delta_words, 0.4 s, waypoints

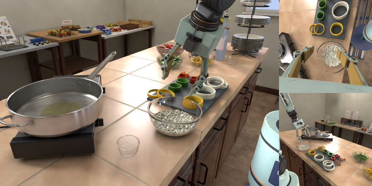R 151 314 760, -17 92 35, 79 34 -51, 108. Base. Camera 493, 0 43 90, 100 0 0

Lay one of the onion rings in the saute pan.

R right 63 down 16 away 81 tipnear 12 cw 22 tipleft 2 B500500500
